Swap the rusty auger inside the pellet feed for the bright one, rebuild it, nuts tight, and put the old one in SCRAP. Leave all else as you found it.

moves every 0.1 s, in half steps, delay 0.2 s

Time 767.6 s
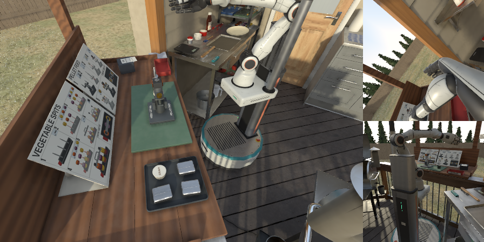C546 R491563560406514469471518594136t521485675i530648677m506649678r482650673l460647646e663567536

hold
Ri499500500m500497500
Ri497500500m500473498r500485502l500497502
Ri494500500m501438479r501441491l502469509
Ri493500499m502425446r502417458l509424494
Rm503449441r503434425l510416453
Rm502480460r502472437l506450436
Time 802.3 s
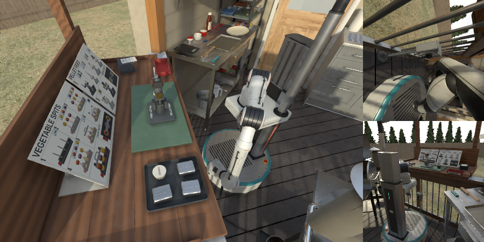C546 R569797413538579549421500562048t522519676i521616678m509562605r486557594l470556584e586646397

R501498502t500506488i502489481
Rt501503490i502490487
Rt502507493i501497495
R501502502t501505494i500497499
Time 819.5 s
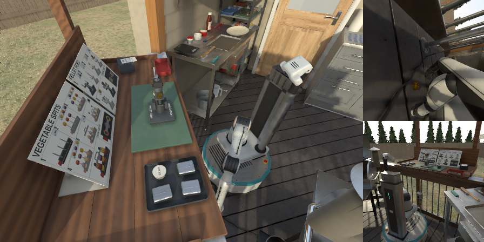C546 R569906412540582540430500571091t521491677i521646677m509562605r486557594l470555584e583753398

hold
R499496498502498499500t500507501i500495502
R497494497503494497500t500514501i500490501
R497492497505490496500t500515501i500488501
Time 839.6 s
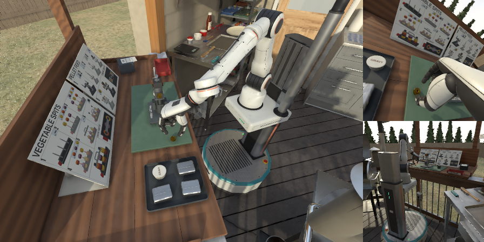C546 R492661387501600505402500519026t521533676i522599678m509561605r486557593l470556584e593563453

R498502491539498494500
R501504492539500494500
R499504493539500494500
R498506494539500494500
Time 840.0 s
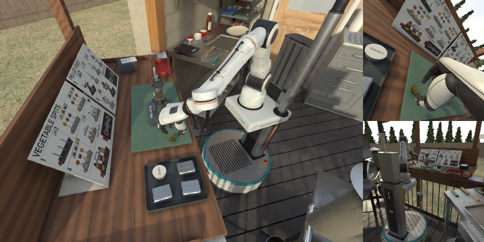C546 R491661386505596529402500518026t521533676i522599678m509561605r486557594l470555584e586571441

R501508494538500492500
R501508494536500493500
R499508496537500495500
R499508496535500495500
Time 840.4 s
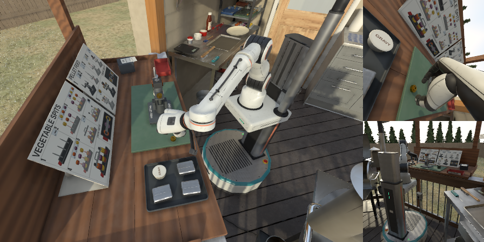C546 R491662385511582556402500519026t521533676i522599678m509561605r486557594l470555585e579583428

R499506498527500495500
R498502501517500496500
hold
hold
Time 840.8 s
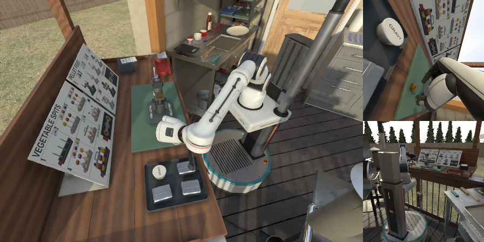C546 R491662385513569571402500519026t521533676i522599678m509561605r486557594l470555585e575594420

hold
hold
hold
hold
R503498503
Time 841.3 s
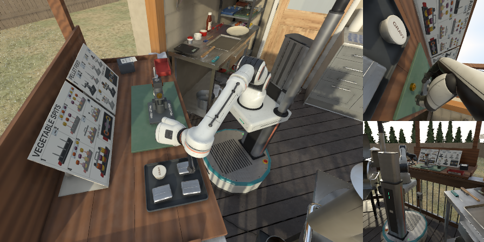C546 R491662385514568572402500519026t521533676i522599678m509561605r486557594l470555585e575595420

R502498506
hold
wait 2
R504498502501490502500t500503500i500497500
R506498501504480502500i500498500m500501499r500500499l501500499
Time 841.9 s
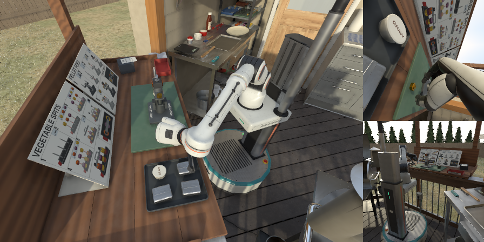C546 R491662385514568572402500518026t521533676i522599678m509561605r486557594l470555585e575594420

R507496502506472501500t500501500i500499500m500501500r499500500l501500500
R507498502504468502500t500501500i500499500
R508498504504466502500t500504499i500495499m500500499r500500498l500500499
R508498504503466500500t500499500i499500500m500500501r501500500l500500501
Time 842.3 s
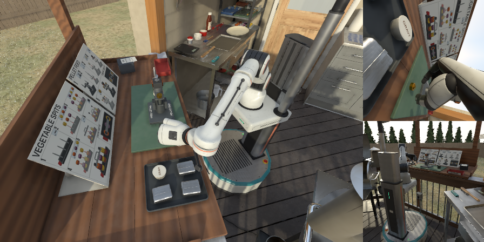C546 R491662386499565576400499499023t521536676i522598678m509562605r485557594l470555584e581586424

R508498504503464500500t500502500i500498500m499500500r500500499l500500499
R508498504504464502500t500499501i500500501m500500501r500500501l500500501
R510500502508468504500t500502500i500498500l501500500
R508504501512470505500t500499500i499500500m500500501
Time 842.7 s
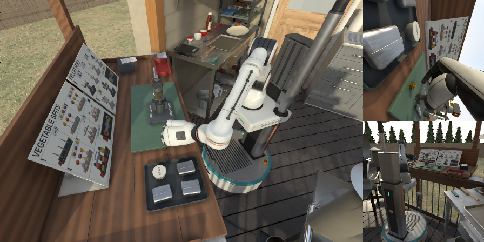C546 R492662386479562575404499473020t522538676i522596678m509562605r486557593l470555584e587577430

R509510498519474507500
R509514498522482510500
R506514498519488510500
R504508499514492507500
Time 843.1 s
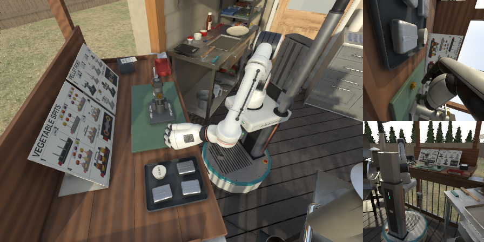C546 R493664385460549578411499454021t521537676i521596678m509562605r486557594l470555584e590575431

R503502503508496504500
hold
hold
hold
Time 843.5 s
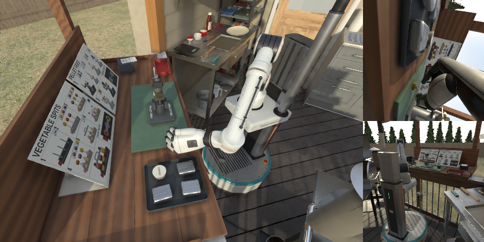C546 R493665385456543579413500452021t521537676i521596678m509562605r486557594l470555584e591576429

R500506503
R498514501
R498516501
R500516503
R500516503499500498500
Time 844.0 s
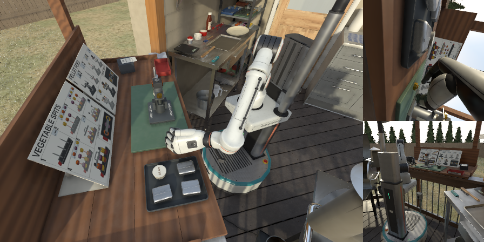C546 R492667385456544579412500452021t521537676i521596678m509562605r486557594l470555584e590577428

R500516503
R501508502
R503502503
hold
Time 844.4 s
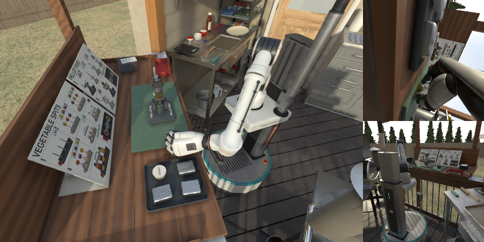C546 R492671385457544579412500452021t521537676i521596678m509562605r486557594l470555584e589578427

hold
Rt501502501i500497500
Rt501507500i501491500
Rt501512500i501488500
Rt501504499i500497499
Rt501506499i500494498m500500498r500500498l500501498
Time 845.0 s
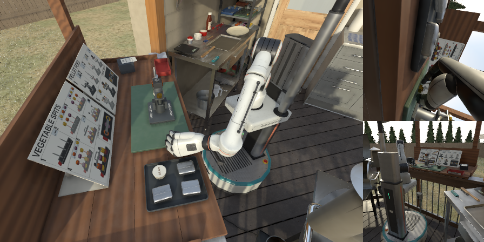C546 R492671385457544579412500452015t520541677i522592679m509562605r486557594l470555584e589578427

Rt501509498i501491497m500499495r500500496l500500496
Rt502510498i502490498m500499495r500500496l501500496
Rm500500495r500500496l501501496
Rt502510498m500500495r500500496l501501496
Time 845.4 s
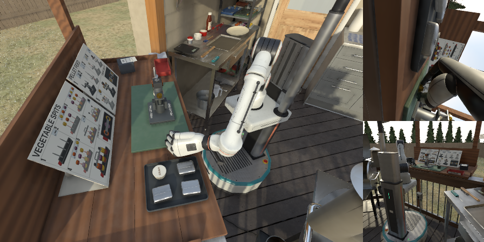C546 R492671385457544579412500452010t520544677i522589678m509561602r486557590l470556581e589578427

Ri501490497m500500496r500501496
Rm500500496r500501496l500501497
R500496503m500500496r499501496l500501497
R500478503499502498500t502510497m500500496r499501496l500501497
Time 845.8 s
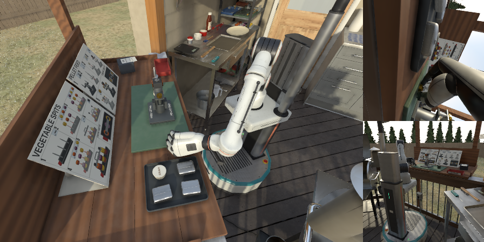C546 R492671385457544579412500452009t521544677i522589678m509562596r486557585l470557577e589578427

R501458504496504498500t501509497i501493498m500500496l500501497
R498450504485508494500t501508498i501494499m500501497r500502498
R497458505474512488500t500505499i500497499m500502499r500502499l500501500
R497464505468516487500i500495499m500501501r500502501l500500501
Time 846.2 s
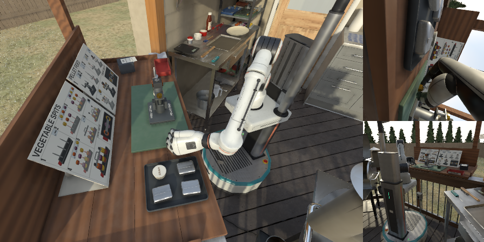C546 R492666385459546578411500454010t521544676i522588678m509562591r486558581l469558573e590576430

R497470505468518490500t501506498i501493498
R497476505470522492500t501508498i501492498r499501500
R498482507472524497500t500507498i501493498m500501499r499501499
R501488507474528501500t500504499i500496499m500500501r499500500
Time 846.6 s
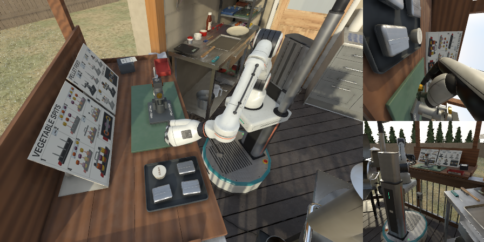C546 R492660385473566570406498465010t521544676i522589678m509563591r486560582l469559574e590572436

R501492507476528502500m500500502r500499501l501499501
R501494507476528502500m500499503r500499502l501499502
R499492508476530502500i501495499
R499492508477530504500t501506499i501494499
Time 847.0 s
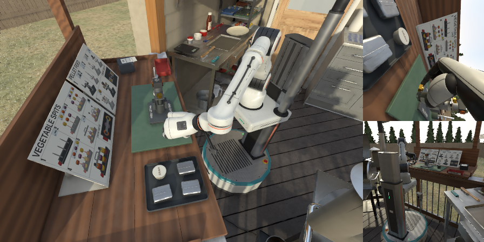C546 R493659385486579560401493486011t521544676i522589678m510563592r485560582l469558574e589572437

R502494509477528504500t501505499i501495499
R502494509476528502500t500505499
R502494509476530502500i500494499
R502494509476530502500i500495499
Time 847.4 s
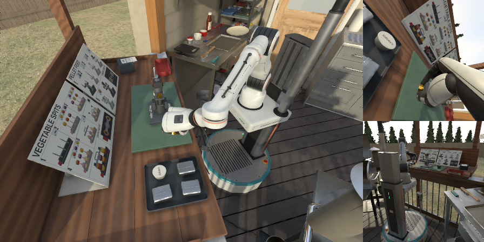C546 R493658386497590544401491513010t521544676i522589678m510562593r485560583l469558576e588571438

R502492509476528502500
R502492512476528502500t501506499i501494498
R503494510477528504500t501504499i501495499
R503496510477530504500t501505499i501495499
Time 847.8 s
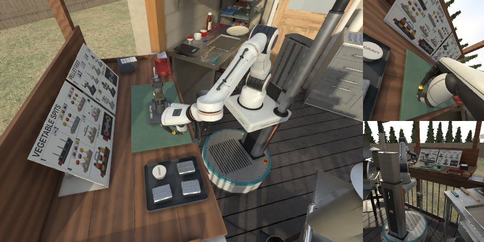C546 R494658386503596526407493536010t520544676i522589678m510562593r485560583l469558576e587570441

R505496509478528505500t501507499i501494499
R506498510478528508500t500505499i500495499
R506498510477528514500t500506498i500494498
R506498508481526518500t501507498i501492498m499501499r500500499l501501499
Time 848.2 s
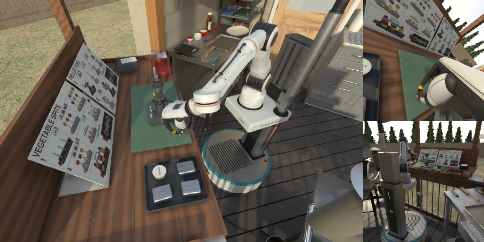C546 R494658387503599511416497554010t521544677i522589678m510562593r485560583l469558576e588568444

R508502506484526521500t501508498m500501498r500501497l500501498
R507504505484526524500t501509498i501491498m500501497l500501498
R508502506485524523500t501510497i501490497l500501498
R509502505485524523500m500501498r500501498
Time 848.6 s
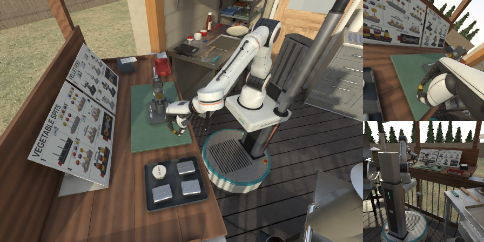C546 R495658387489599497429494570010t520544676i522589678m509563592r486560581l469559574e592566447

R507502505485526523500t501509498i501492498
R507504505485526523500i501494498
R508506504484526524500i501493498
R508506504484524524500t502511498i502491498
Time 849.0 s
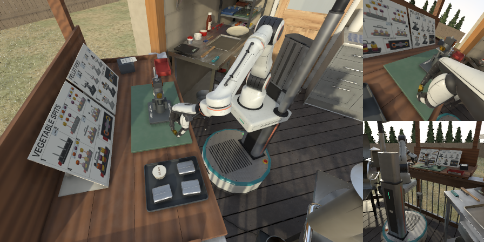C546 R495659387468594489447492585011t520544676i522588678m510564589r486561580l469559572e594565447

R508504504485524523500
R508506504484526521500
R505506503484526524500i501490497
R507512502485524526500
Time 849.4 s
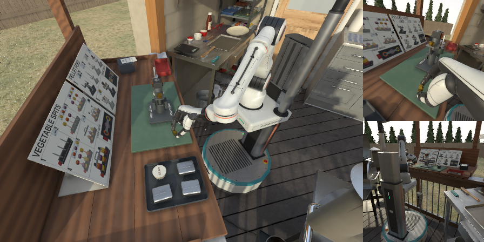C546 R495660387449585486465495594010t520545677i523589678m510564589r486561580l469559572e595565445

R508518504486522524500
R507526502490516522500
R507530502493508519500
R508530504497504515500t502509497i501493498
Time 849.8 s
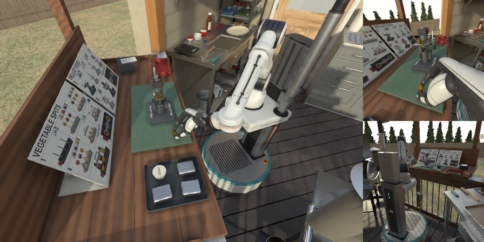C546 R496664387432572487481500598010t520544677i522588678m510564589r486561580l469559572e595568441

R511524504497502513500t501506498i500496499
R511514504t501504499i500496499m500499502r500499502l501499502
R511508504m500499504r500499503l501499503
R512504505t501505499r500499503l501499503
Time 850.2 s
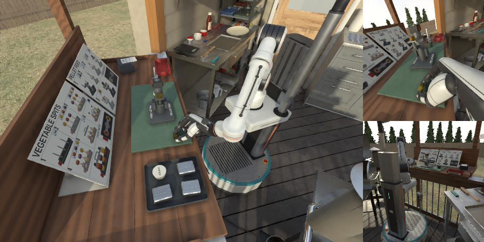C546 R497669388426566487483500599011t520544676i522589678m510564589r486561580l469559572e595570437

R512502505m499499503r500499502
R508502504t499505499
hold
hold
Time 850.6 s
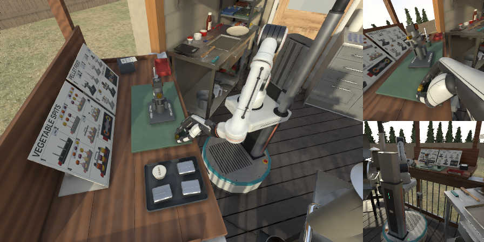C546 R499670388426565487483500599010t522544677i522589678m509562594r486559584l469558576e595569437

R504502502498506501500t498506498m500501500
R506502501500510503500i501494498m500501499r500501499l501500499
R507502499501510504500t498507498m500501498r500501498
R508504501499510506500i501493498l500501499
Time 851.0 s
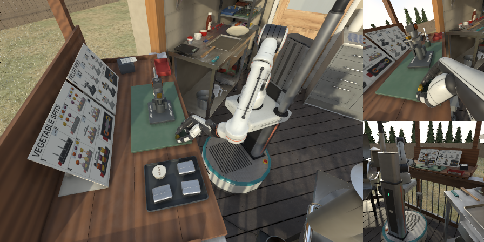C546 R499670388424565489486501599010t522544677i522589678m509563594r486559584l469558576e595570436

R507504502499512506500m500500498r499501498l500501499
R507502502499512506500l500501499
R506502501501510504500t497507498
R506502501500508503500
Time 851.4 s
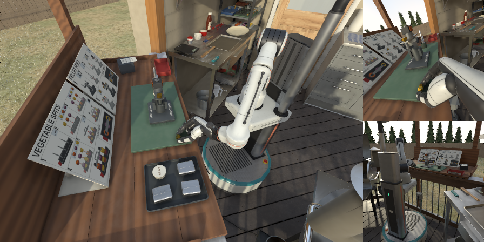C546 R501670388421561496495500600010t523544676i522589678m509563591r485561581l469559574e594573432

R504502502
R503502503500502500500
hold
hold
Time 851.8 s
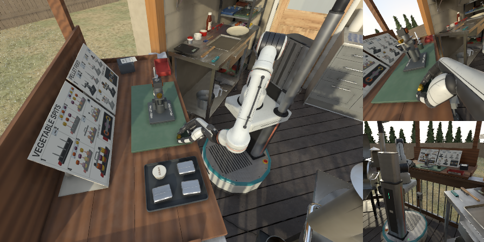C546 R501670388420559499499501600010t522544676i522589678m509563591r485561581l469559574e593574430

Rt498503499i500497499
R505500503t500499500i500499500
Ri500501500
R507498502t500499500i500502500
